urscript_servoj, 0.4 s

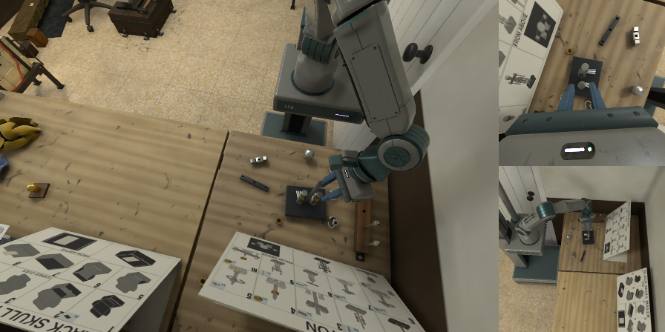R joints 23 32 53 110 125 -65 126, 534 61 951, 14 -36 -92, -93 -37 0, 28. Torso joints 477. Base. Camera 760 -78 1526, -40 -11 -91, -21 98 -2
servoj([0.4022, 0.5594, 0.9249, 1.9181, 2.1894, -1.1409, 2.1911])
rq_move(191)
set_torso([0.477])
set_base([0.000, 0.000, 0.0000])

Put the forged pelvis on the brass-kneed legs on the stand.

servoj([0.5774, 0.4160, 1.0362, 2.0665, 2.2223, -1.0060, 1.9510])
rq_move(163)
set_base([0.000, 0.000, 0.0003])
